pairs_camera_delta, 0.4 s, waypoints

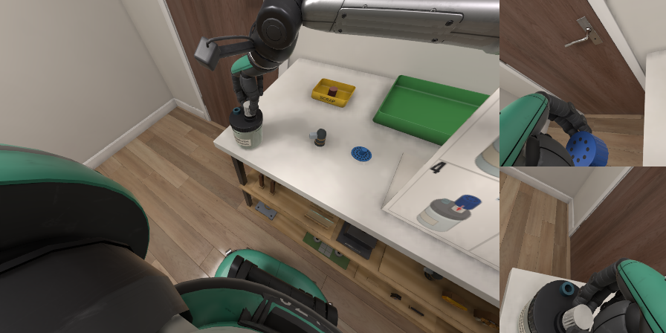R -2 -147 406, 10 54 84, -48 -71 51, 19, tips 15 29 124, 21 64 125, 4 63 125, -13 58 121, -27 60 109. L -53 -343 234, 9 53 84, 0 84 -54, 34, tips 15 -22 124, 23 -70 125, 6 -71 125, -11 -44 56, -22 -42 51. Base. Head 26 46. Camera 395, -10 -53 -84

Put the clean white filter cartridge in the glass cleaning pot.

R: position x=+0 y=+3 z=+3 grip=-15 thumb thumb_x=+2 thumb_y=+16 thumb_z=-5 index index_x=-1 index_y=-12 index_z=-4 middle middle_x=+1 middle_y=-4 middle_z=-1 ring ring_x=+0 ring_y=+1 ring_z=+0 little little_x=+0 little_y=+1 little_z=+0 | L: position x=+0 y=+0 z=+0 grip=-15 thumb thumb_x=+3 thumb_y=-33 thumb_z=-11 index index_x=-2 index_y=+18 index_z=-5 middle middle_x=+0 middle_y=+16 middle_z=-6 ring ring_x=+0 ring_y=+0 ring_z=+0 little little_x=+1 little_y=+0 little_z=+0 | base forward=+0 left=+0 turn_left=+0.0 | head pan=-0.1 tilt=-0.1
